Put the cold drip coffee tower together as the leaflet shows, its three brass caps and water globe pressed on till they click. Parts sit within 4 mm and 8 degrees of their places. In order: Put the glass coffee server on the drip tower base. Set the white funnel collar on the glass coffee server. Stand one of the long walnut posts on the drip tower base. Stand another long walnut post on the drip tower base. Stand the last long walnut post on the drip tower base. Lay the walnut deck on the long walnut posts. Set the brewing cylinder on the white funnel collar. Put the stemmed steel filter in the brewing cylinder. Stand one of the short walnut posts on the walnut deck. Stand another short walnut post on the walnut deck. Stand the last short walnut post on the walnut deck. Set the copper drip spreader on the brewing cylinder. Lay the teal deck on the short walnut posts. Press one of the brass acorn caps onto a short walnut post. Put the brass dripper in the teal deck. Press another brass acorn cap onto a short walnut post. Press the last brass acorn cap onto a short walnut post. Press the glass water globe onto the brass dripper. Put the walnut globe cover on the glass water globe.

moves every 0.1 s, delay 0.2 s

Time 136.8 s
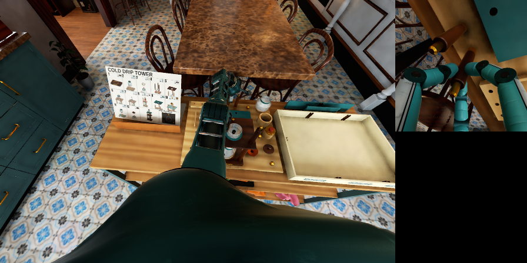C558 R549658408511596526412521457013t500486651i513508651m486508651e514594322 E489559

R500478500e500479500
R500480499e500479500
R500479500m533480472e500478500
R500479500e500478500
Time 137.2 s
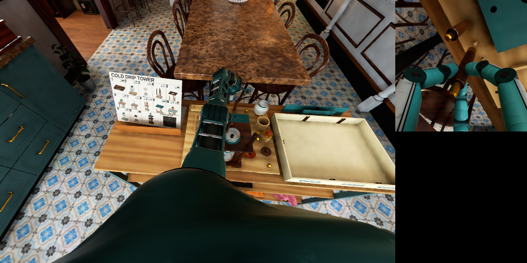C558 R548657408511596526412521457013t500486651i513508651m486508651e514595321 E489559

R500478500e500478500
R500478500e500479500
R500478500e500479500
R500480500e500479500
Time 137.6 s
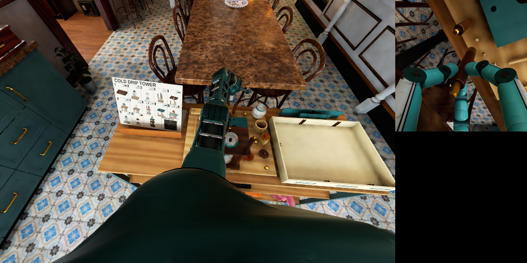C558 R548657408511596526412522457013t500486651i513508651m486508651e514595321 E489559

R500482500e500478500
R500487500e500476502
R500493500e500485501
hold
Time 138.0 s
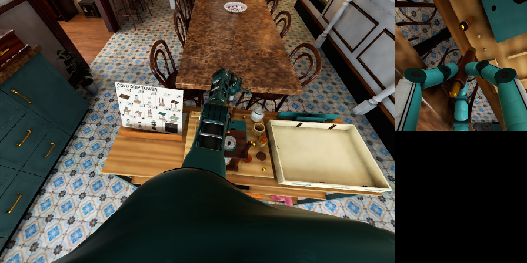C558 R548657408511596526412522457013t500486651i513508651m486508651e514595321 E489559

hold
hold
hold
R499494494500499500500
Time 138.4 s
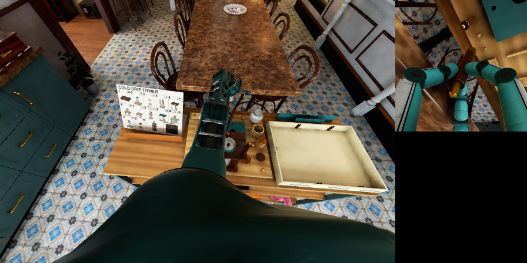C558 R548659408511596526412522457013t500486651i513508651m486508651e514594322 E489559

R498489487
R497487478500498500500
R496486471500496500500
R494486464499495500500
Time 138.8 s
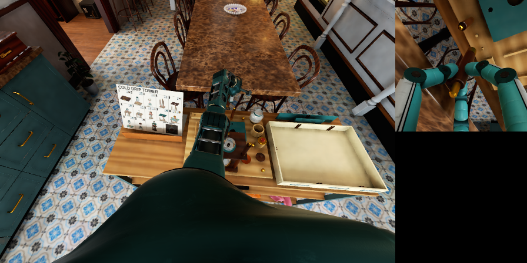C558 R548656405510596527413522457013t500486651i513508651m486508651e513602318 E489559

R493484458499494500500
R493482454500493500500
R493480451500492500500
R493478450499492500500
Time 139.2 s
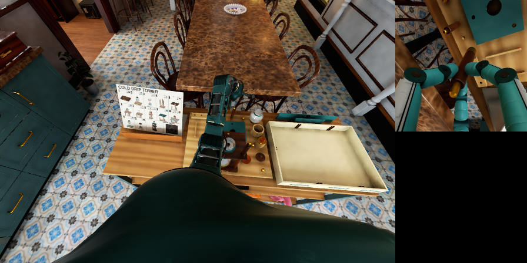C558 R545649389509596527416522450013t500486651i513508651m486508651e512619306 E489559

R493477451499492500500
R493477452499491500500
R493476453499492501500
R493476453499493501500
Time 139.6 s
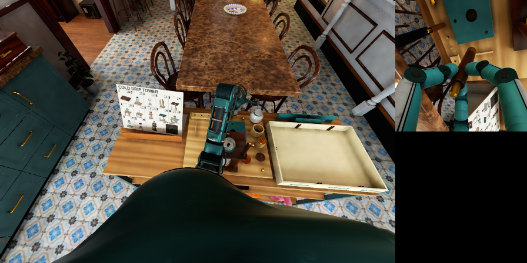C558 R542640369506596529423523441013t500486651i513508651m486508651e511630294 E489559

R494477456499494500500
R494480461499496500500
R495487469499498501500
R496495477499499501500
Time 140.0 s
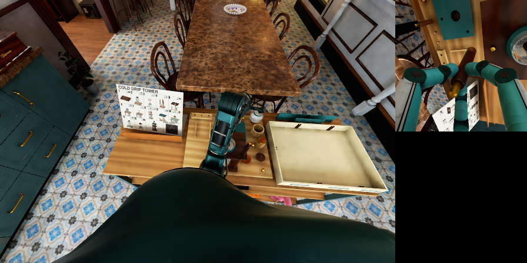C558 R540631350504596529429523433013t500486651i513508651m486508651e512634287 E489559

R499499487
R500500496499499500500
R500500500
R500500501499500500500i467482473m534480471
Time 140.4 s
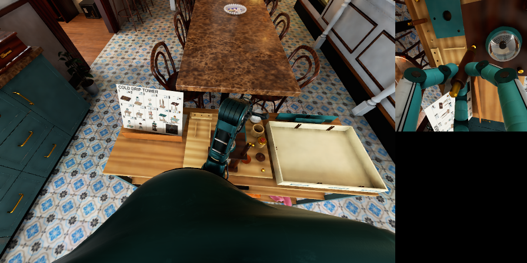C558 R538629342503596529430522432013t500486651i513508651m486508651e513635284 E489559

R500500500
hold
R500503500500500501500
R501507500501500502500
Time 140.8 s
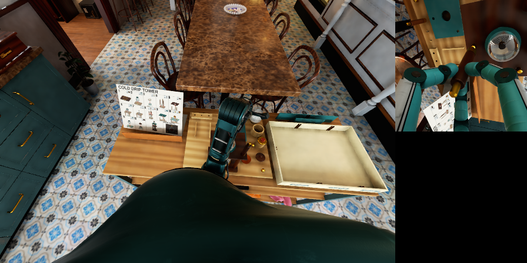C558 R538629341503596527430521432013t500486651i513508651m486508651e513635284 E489559

R502509500501500502500
R501509500501500502500
R501508500
R500509500
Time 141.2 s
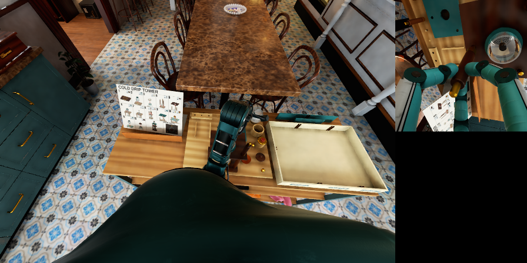C558 R539632342500596528430520432013t500486651i513508651m486508651e513636282 E489559

R500508500
R500508500
R500508500
R500507500
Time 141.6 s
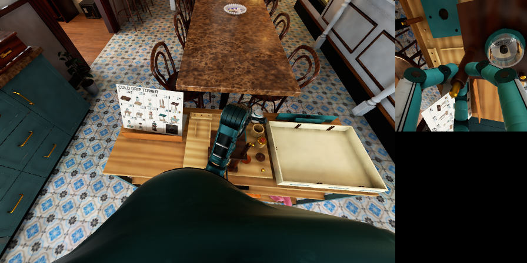C558 R539635342500596529429520432013t500486651i513508651m486508651e512638279 E489559

R500504500
hold
hold
Rt500521488i472485480m529483478
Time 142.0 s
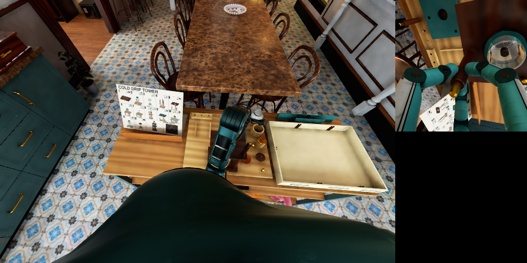C558 R539638342500596529429520432013t500486651i513508651m486508651e511639277 E489559

Rt500508496i488494494m512493493
Rt500499500i501500500m500500501
Rt500499500m499500500
R500501500t500499500i501501500m499501500
Rt500499499i501501499m499501499
Rt500495500i504502500m496502500
Rt500490500i508505500m493504500
Rt500492501i506504501m495503500
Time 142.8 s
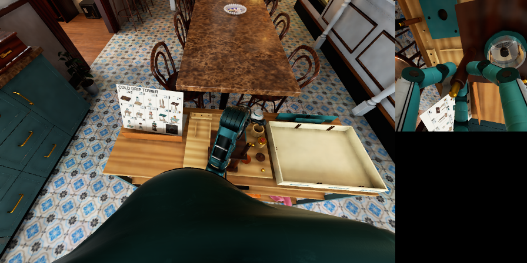C558 R539638342500596529429520432019t500483652i515509652m483510652e511639277 E489559

Rm497502500
hold
hold
R500489500
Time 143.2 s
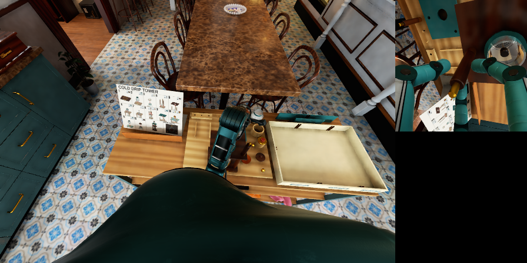C558 R539638342500596529429520432035t500474652i522513652m478513652e511639277 E489559

R500478500
R500471500
R500470502
R499471511
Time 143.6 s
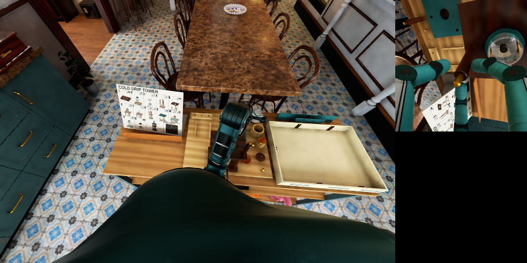C558 R539632342500596529429520432035t500474652i522513652m477513652e513637280 E489559

R499473522500499499500
R498479535
R498484545500499498500
R498488550501499498500
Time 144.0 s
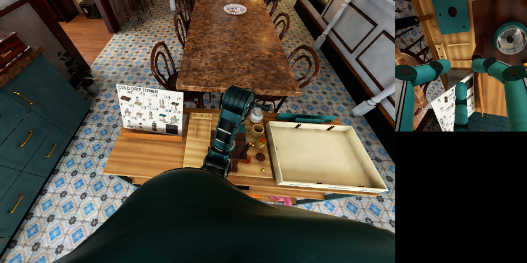C558 R539621348500596529430521432035t500474652i522513652m477513652e516630291 E489559

R497489551502500497500
R497490550502500497500
R497491550502501497500
R498492551502501497500
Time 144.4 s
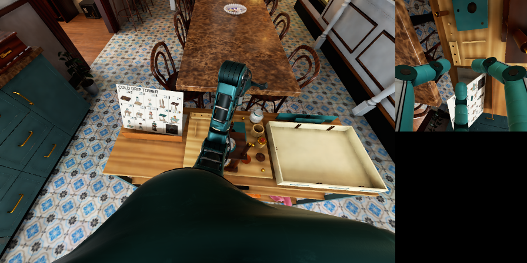C558 R538615368503596529431523431035t500474652i522513652m477513652e515621303 E489559

R498493551502501497500
R498494546502501497500
R498495540
R498496532502500499500
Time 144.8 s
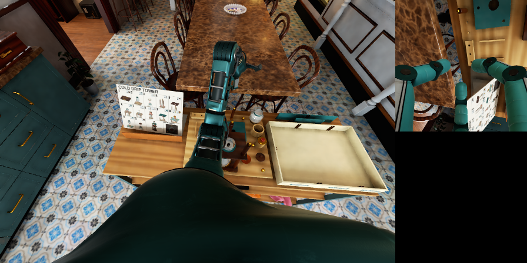C558 R537612389507595530431526432035t500474652i522513652m477513652e512610313 E489559

R499497523
R500498512502500499500
hold
hold
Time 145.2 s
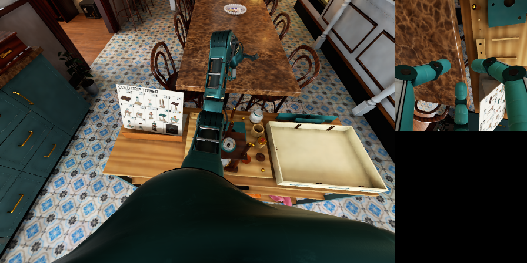C558 R536611401508595531432528433035t500474652i522513652m477513652e511601319 E489559

hold
R500502500
R500507500e500507500
R500514500e500514500
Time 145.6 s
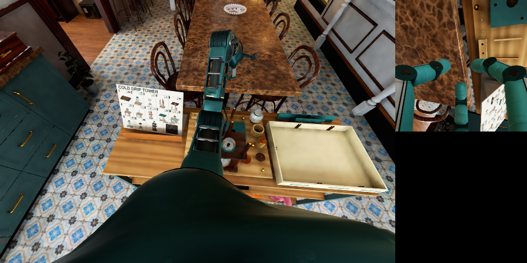C558 R536610401509594532432529433035t500474652i522513652m477513652e510601319 E489559

R500521500e500520500
R500526500e500524499
R500528500e500525498
R500523500e500522499
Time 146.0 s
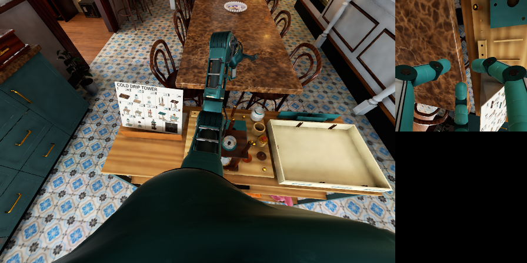C558 R536611401509594532432529433035t500474652i522513652m477513652e510600319 E489559

R500519500e500519500
R500518500e500519501
R500520500e500521500
R500521500e500521500
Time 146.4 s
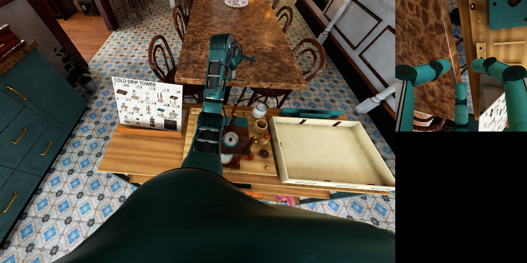C558 R536613401509594532432529433035t500474652i522513652m477513652e510601318 E489559

R500520500e500520500
R500519500e500520500
R500520500e500520501
R500520500e500520501
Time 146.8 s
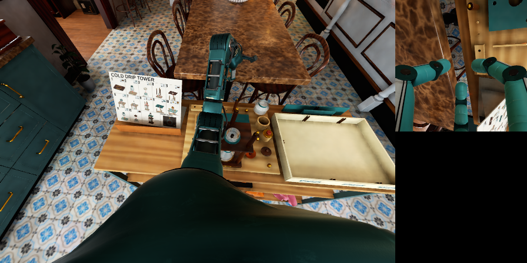C558 R536613401509594532432529433035t500474652i522513652m477513652e510601318 E489559

R500516500e500518502
R500510500e500513502
hold
hold
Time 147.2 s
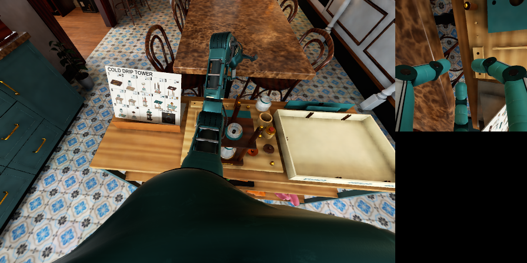C558 R536611401509594532432529433035t500474652i522513652m477513652e510601319 E489559

hold
hold
hold
R507507501500502500500
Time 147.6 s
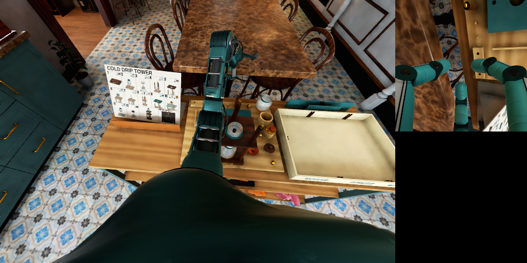C558 R536611401509594532432529433035t500474652i522513652m477513652e510601319 E489559

R514515503500504499500
R520526504501507498500
R522533505502509497500
R525536506502510497500
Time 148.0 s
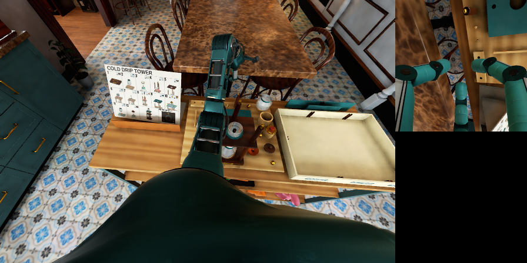C558 R540615402511594532429530436035t500474652i522513652m477513652e511602319 E489559

R526536507502510497500
R525532506502509496500
R523527505501508497500
R520522505501507498500
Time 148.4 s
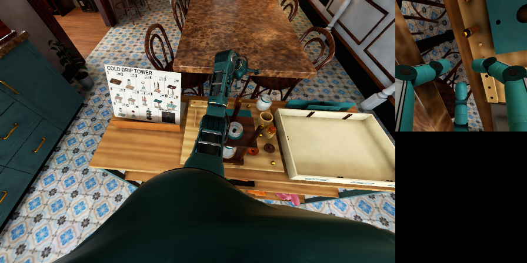C558 R551629405519593532422534447035t500474652i522513652m477513652e513605316 E489559

R517518504501505498500
R513517503501504498500
R509515502
R504509501
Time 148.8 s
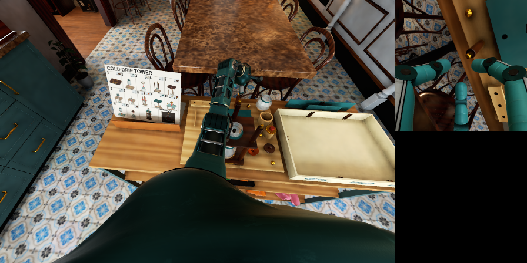C558 R559638407524592531419537454035t500474652i522513652m477513652e515603317 E489559

hold
R500500500
hold
R500502500500501500500
R500509500
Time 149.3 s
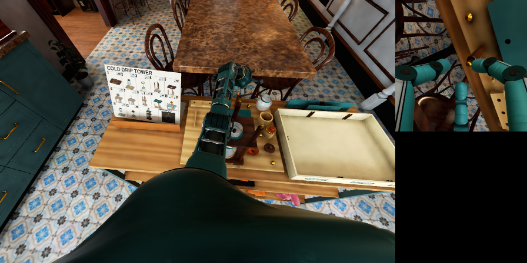C558 R561642407525592531419538456035t500474652i522513652m477513652e516602317 E489559

R499516500
R500522500
R500523500
R500523500
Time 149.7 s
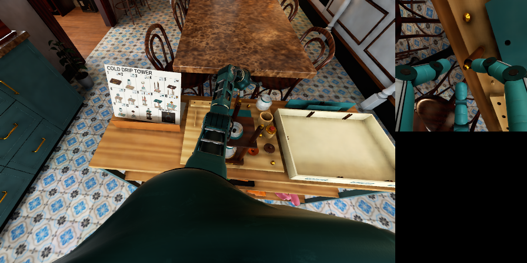C558 R561646407526592531418538456035t500474652i522513652m477513652e516602317 E489559

R500522500
R500519500
R500515500
R500509500
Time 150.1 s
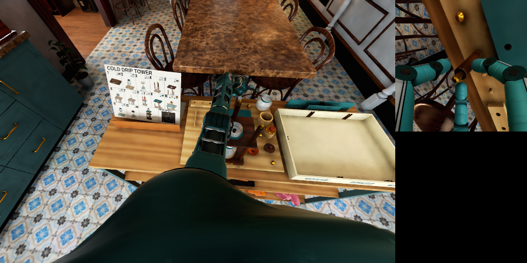C558 R561656407526592531418538456035t500474652i522513652m477513652e516602318 E489559

hold
hold
Rt500502500i498499500m502499500
Rt500508500i493496500m507496500
Rt500512500i490494500m510494500
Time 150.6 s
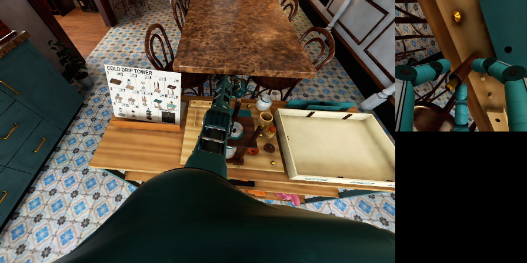C558 R561659407526592531418538456035t500474652i522513652m477513652e516600319 E489559

Rt500511500i491495500m510494500
Rt500507497i490494495m509495496
Rt500516490i477487484m522487485
Rt500526483i467481473m532482473
